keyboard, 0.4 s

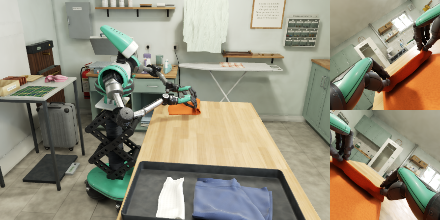R 204 676 1795, 69 71 11, 70 -70 13, 0, tips 15 37 125, 22 53 126, 4 51 127, -13 47 121, -28 49 109. L 218 678 1967, 64 71 -29, -65 71 29, 1, tips 15 -36 125, 21 -53 126, 5 -53 128, -13 -47 122, -28 -49 109. Base. Camera 879, 0 37 93, 100 0 0

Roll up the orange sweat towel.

R> a22 f9 w1 j1 L> a20 f6 w2 x1
